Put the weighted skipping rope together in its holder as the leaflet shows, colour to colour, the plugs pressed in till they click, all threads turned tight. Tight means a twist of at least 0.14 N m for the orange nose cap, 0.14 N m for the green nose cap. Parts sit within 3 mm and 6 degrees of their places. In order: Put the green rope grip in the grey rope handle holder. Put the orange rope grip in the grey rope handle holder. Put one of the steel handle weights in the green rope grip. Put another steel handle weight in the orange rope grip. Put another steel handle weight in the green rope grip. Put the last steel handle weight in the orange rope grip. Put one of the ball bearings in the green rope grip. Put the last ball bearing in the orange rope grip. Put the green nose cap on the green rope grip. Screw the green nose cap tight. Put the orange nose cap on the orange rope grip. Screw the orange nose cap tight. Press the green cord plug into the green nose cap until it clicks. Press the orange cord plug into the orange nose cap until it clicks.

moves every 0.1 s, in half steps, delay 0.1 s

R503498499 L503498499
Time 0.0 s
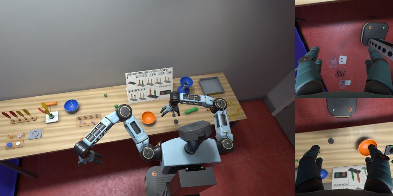C558 R560830421500600500400500491112t519434631i519566631m481566631r481434631e635783410 L426814325500600500600500509112t519566631i519434631m481434631r481566631e477761382

R503494499 L503492499
R503480497e498482499 L503478499e502482501
R502460496e498464499 L503460497e500464500
R502442496e498446499 L503444497e500448500
R503436497e498440499 L502436496e500442500
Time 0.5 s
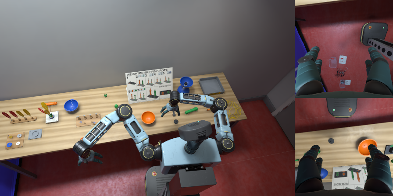C558 R560827421500600500400500491112t519434631i519566631m481566631r481434631e635781410 L426812325500600500600500509112t519566631i519434631m481434631r481566631e477759382

R503440497e498442499 L502440496e500444500
R503454499e500452500 L501454498e499450502
hold
hold
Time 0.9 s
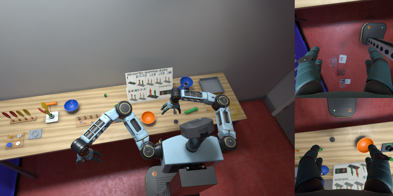C558 R560818421500600500400500491112t519434631i519566631m481566631r481434631e635772410 L426803325500600500600500509112t519566631i519434631m481434631r481566631e477751381

hold
L503496497
hold
hold
hold
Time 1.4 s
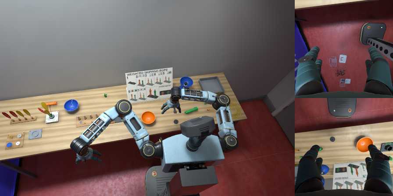C558 R560817421500600500400500491112t519434631i519566631m481566631r481434631e635770410 L426802325500600500600500509112t519566631i519434631m481434631r481566631e477748382

hold
L502496496499502502500
L500490496497506503500
L497482492491510505500e502516510
L496474489487516505500e500524511
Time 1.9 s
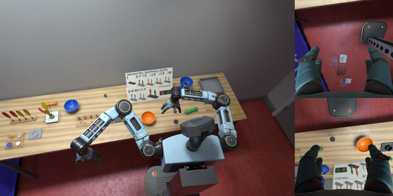C558 R560817421500600500400500491112t519434631i519566631m481566631r481434631e635770410 L426801325499600499600501508112t519566631i519434631m481434631r481566631e477748382

L493466486481522507500e502534516
L491456487479528508500e503540519
L488446488474534510500e504548521
L487436490466540511500e504556524
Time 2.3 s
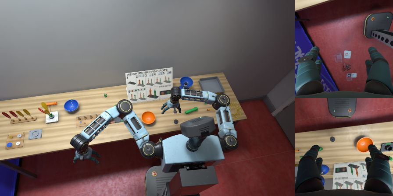C558 R560817421500600500400500491112t519434631i519566631m481566631r481434631e635770410 L425796323495599490600504496112t519566631i519434631m481434631r481566631e478752384

L486428496461546509500e504564524
L489420506453554507500e508574526
L488414517447560505500e509586524
L490408533440568501500e511592520
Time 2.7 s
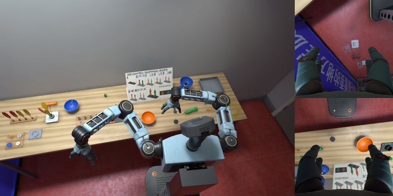C558 R560817421500600500400500491112t519434631i519566631m481566631r481434631e635770410 L422785322486595472595506470112t519566631i519434631m481434631r481566631e478761387

Re500502500 L491408549432574495500e512604517
L495410570424580488500e517612512
L500418592417584480500e518620504
L505430614408586471500e520628494
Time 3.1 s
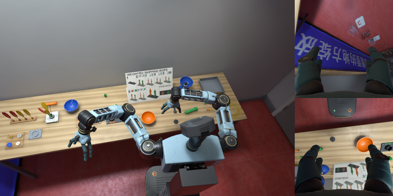C558 R560817421500600500400500491112t519434631i519566631m481566631r481434631e635770410 L420771329472581449577487437112t519566631i519434631m481434631r481566631e480776390

L511448637398590463500e522636481
L521466663385594454500e524644467
L531484698369602445500e525642454
L548494733356606446500e528628449
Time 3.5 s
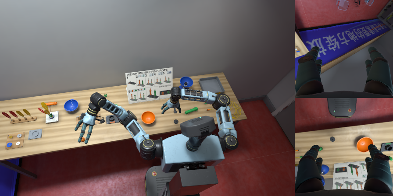C558 R560817421500600500400500491112t519434631i519566631m481566631r481434631e635770410 L421762350454554429536438430112t519566631i519434631m481434631r481566631e483796389

L568496757349606449500e526602452
L593492766352600464500e523570464
L618490762358592479500e515542476
L641490751366580501500e507524485
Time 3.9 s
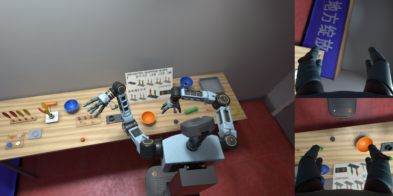C558 R560817421500600500400500491112t519434631i519566631m481566631r481434631e635770410 L430759389424513437491401490112t519566631i519434631m481434631r481566631e487813382

L662498729378566522500e496510489
L673508699397554543500e483500490
L672522664417542566500e464492483
L648536624437536595500e431488462
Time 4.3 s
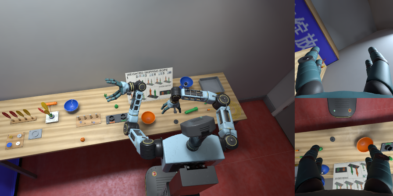C558 R560817421500600500400500491112t519434631i519566631m481566631r481434631e635770410 L454758424408474471508415551112t519566631i519434631m481434631r481566631e488816380

L595540576456538621500e392482427
L539528531469544635500e363472390
L502510496473552637500e352454361
L496498480464562633500e359430346
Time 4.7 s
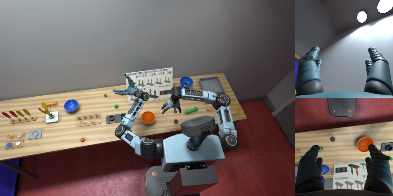C558 R560817421500600500400500491112t519434631i519566631m481566631r481434631e635770410 L469762437445416502567457560112t519566631i519434631m481434631r481566631e469812366

L512500479449568626500e376404343
L535518485432570621500e396376347
L554546492414568612500e420352363
L563578496397562607500e443330380
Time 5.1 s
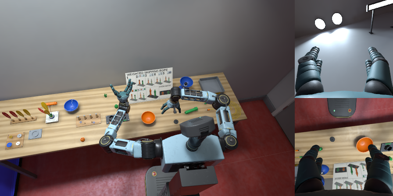C558 R559817420500600500400500491112t519434631i519566631m481566631r481434631e635770410 L471762435503405532591516538112t519566631i519434631m481434631r481566631e454802347

L571608488386554606500e469316398
L586622466396546618500e490318425
L602610439432544630500e504350451
L612586417482548632500e510398469
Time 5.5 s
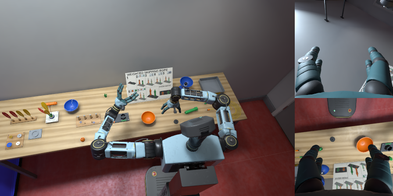C558 R559817421500600500400500491112t519434631i519566631m481566631r481434631e635770410 L484779434561452563569572489112t519566631i519434631m481434631r481566631e446776331

L609562405524558627500e507448484
L594554400552568618500e502488490
L570552404566574611500e498512499
L543560414573576606500e496526505
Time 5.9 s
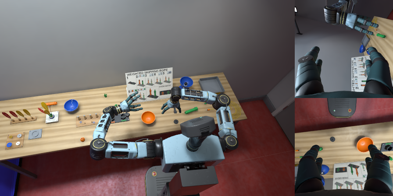C558 R560817421500600500400500491112t519434631i519566631m481566631r481434631e635770410 L502792418594504534499600491112t519566631i519434631m481434631r481566631e448764326

L515566428573572601500e495532506
L490570445567568599500
L466568465562562596500
L447562482556556595500
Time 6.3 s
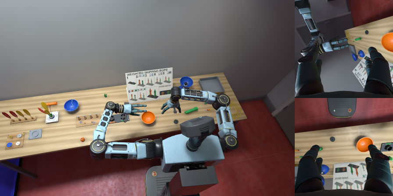C558 R560817421500600500400500491112t519434631i519566631m481566631r481434631e635770410 L503802408591539511460587530112t519566631i519434631m481434631r481566631e447767327

L430552499550550593500
L418540511545542589500
L409528520541536584500e496524514
L406514528538530581500e498524514
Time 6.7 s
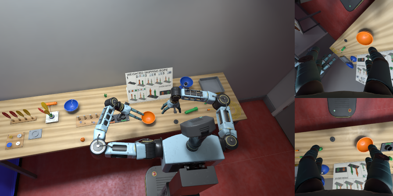C558 R560817421500600500400500491112t519434631i519566631m481566631r481434631e635770410 L492811407566575505439550562112t519566631i519434631m481434631r481566631e447769328

L406502532534524575500e498524514
L410490534530518570500
L415482532527512563500
L422474531523510556500
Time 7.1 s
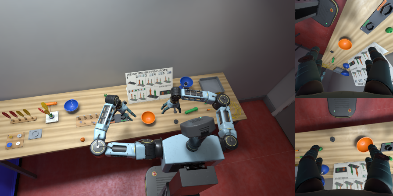C558 R560817421500600500400500491112t519434631i519566631m481566631r481434631e635770410 L476813413531594514437510577112t519566631i519434631m481434631r481566631e446773331

L429472527521506551500
L439470523517504545500
L448470518516502538500
L458472516513500530500
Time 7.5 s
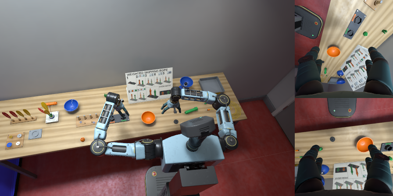C558 R560817421500600500400500491112t519434631i519566631m481566631r481434631e635770410 L465809417509597522440487579112t519566631i519434631m481434631r481566631e446774332

L468476512509500524500
L480482506506500516500
L488488503504500511500
L496494500
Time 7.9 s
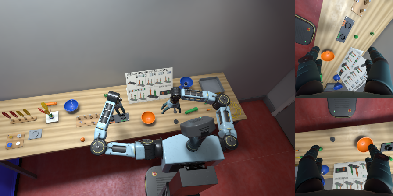C558 R560817421500600500400500491112t519434631i519566631m481566631r481434631e635770410 L460806419499597526442478579112t519566631i519434631m481434631r481566631e446775333

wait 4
L503498497
L504498495
L505498494
hold
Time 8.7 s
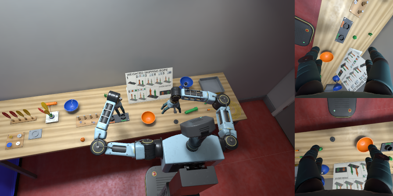C558 R560817421500600500400500491112t519434631i519566631m481566631r481434631e635770410 L460806419498596527442477578112t519566631i519434631m481434631r481566631e446775333

hold
hold
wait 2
R503502503503498503500
R502504516508492506500
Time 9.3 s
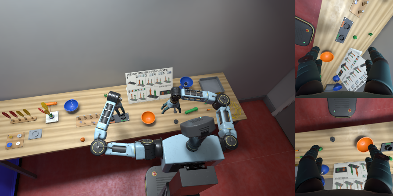C558 R560817421500600500400500491112t519434631i519566631m481566631r481434631e635770410 L460806419498596527442477578112t519566631i519434631m481434631r481566631e446774332

R500508535517486512500e518500499
R500512559527476519500e529496498
R500514583539464524500e548496495
R502510606553450528500e561494492
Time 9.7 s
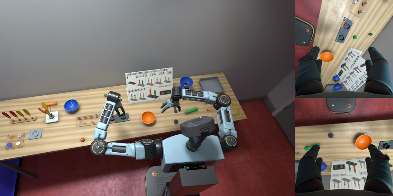C558 R559818425495600506401496485112t519434631i519566631m481566631r481434631e637770410 L460806419498596527442477578112t519566631i519434631m481434631r481566631e446774332

R507502624568434529500e576498488
R512488633583420525500e584498483
R519474632600404517500e599498475
R526458617616392506500e605496466
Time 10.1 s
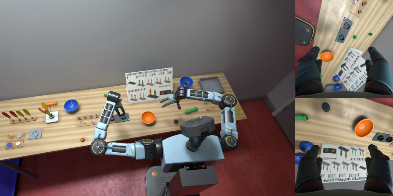C558 R559819443476592531411492455112t519434631i519566631m481566631r481434631e647770409 L460806419498596527442477578112t519566631i519434631m481434631r481566631e446774332

R533444592632378494500e612498456
R540450553645368480500
R545480507656358461500
R543508454665354452500
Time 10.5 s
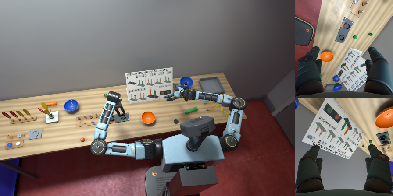C558 R562812461447562558452534419112t519434631i519566631m481566631r481434631e663769403 L460806419498596527442477578112t519566631i519434631m481434631r481566631e446774332

R512486406667356457500
R480454366661356470500
R467440336651356476500e535504472
R480464315642354472500e525500478
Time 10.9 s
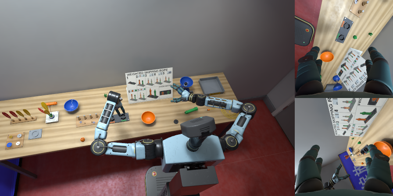C558 R564808452416531545517593467112t519434631i519566631m481566631r481434631e677772394 L460806419498596527442477578112t519566631i519434631m481434631r481566631e446774332

R515512316635356460500e519502482
R555562334625362447500e519500482
R595598367615370436500e513498486
R626620410605380424500e512498488
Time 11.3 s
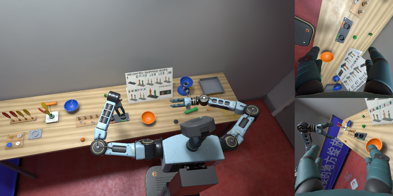C558 R562806424405532496525580554112t519434631i519566631m481566631r481434631e681772391 L460806419498596526442477578112t519566631i519434631m481434631r481566631e446774332

R651622452594392418500e512498488
R666612492585406413500e512496488
R672592523575422413500e509492489 L501498498
R666568545563436414500e508494493
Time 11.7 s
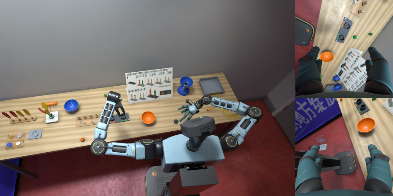C558 R583825412436573475502533594112t519434631i519566631m481566631r481434631e684772388 L460806419498596527442477578112t519566631i519434631m481434631r481566631e446774332

R653544554553450421500e504494495
R635524555545462430500e504496495
R614510549535474441500e501496498
R587502540528482453500e500500500
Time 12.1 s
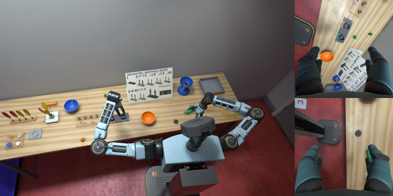C558 R610835420481598491479505598112t519434631i519566631m481566631r481434631e685771385 L460806419498596527442477578112t519566631i519434631m481434631r481566631e446775333

R560496527519488467500e500496500
R535496516e497498503
hold
hold
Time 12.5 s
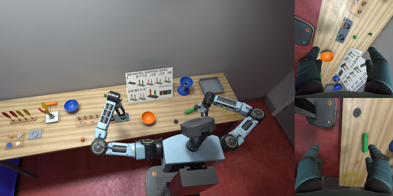C558 R620835424499600500473500596112t519434631i519566631m481566631r481434631e686771385 L460806419498596527442477578112t519566631i519434631m481434631r481566631e446775333

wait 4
R502498496
hold
hold
hold
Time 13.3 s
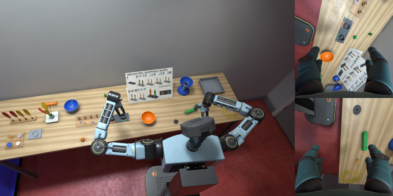C558 R620834425500600500473500596112t519434631i519566631m481566631r481434631e686771385 L460806419498596527442477578112t519566631i519434631m481434631r481566631e446775333

R502516516501498498500t500503500i500497500m500497500r500503500
R498536539502496495500t500512500i500488500m500488500r500512500
R494560567501492492500t500512500
R493580589503490488500t500511500i500489500m500489500r500511500
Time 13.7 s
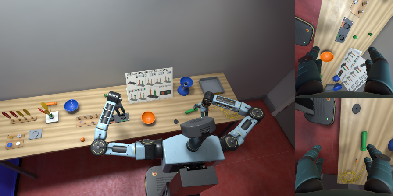C558 R620837428501600500472500596102t519441632i519560632m481560632r481440632e685771387 L460806419498596527442477578112t519566631i519434631m481434631r481566631e446775333

R491592603505488489500t500511499i500490499m500490499r500510499
R490600610506488487500t500511500i500489500m500489500r500511500
R489602611508488488500t500511500i500489500m500489500r500511500
R492602606508488488500t500512500i500488500m500488500r500512500
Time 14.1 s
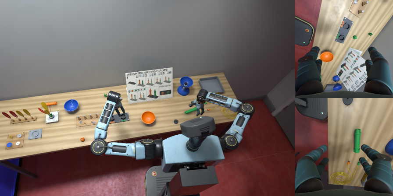C558 R619851443507600501466501594076t519455631i519547631m481547631r481453631e675775396 L460806419497596527442477578112t519566631i519434631m481434631r481566631e446775333

R493600587507488490500t500512500i500489500m500489500r500511500
R494596566t500512500i500489500m500489500r500511500
R498584539506494496500t500505500i500489500m500489500r500511500
R500568520t500505500i500495500m500495500r500505500
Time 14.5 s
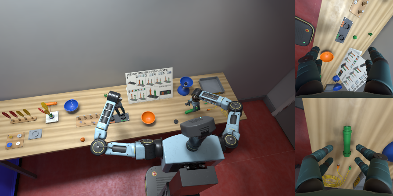C558 R617866457512599503461502592050t519469631i519535631m481535631r481465631e662782403 L460806419498596527442477578112t519566631i519434631m481434631r481566631e446775332

R501544507i500495500m500495500r500505500
Rt500509499i500489498m500489498r500511498
Rt500501500i500498500m500498500r500502500
hold
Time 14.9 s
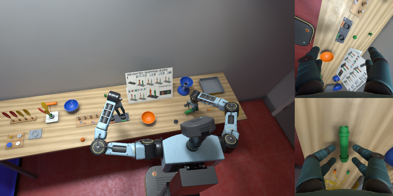C558 R617873459513599505460500592035t519475631i519526631m481526631r481474631e658787404 L460806419498596527442477578112t519566631i519434631m481434631r481566631e446775332

R501500498500500500500i500503500m500503500r500497500
hold
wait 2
R503516499
R503532499
